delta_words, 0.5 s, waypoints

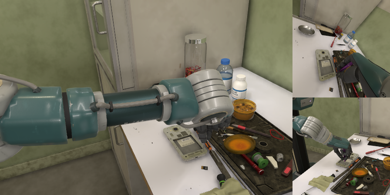R 110 385 477, 0 99 12, 40 -11 91, 0, tips 15 41 124, 24 55 126, 6 53 125, -10 41 62, -21 40 56. Camera 447, -4 49 87, 100 8 0

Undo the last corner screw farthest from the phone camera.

R left 4 up 1 away 4 tipaway 1 cw 35 open 1t500504499i499496498m500501500r500500500l500500500
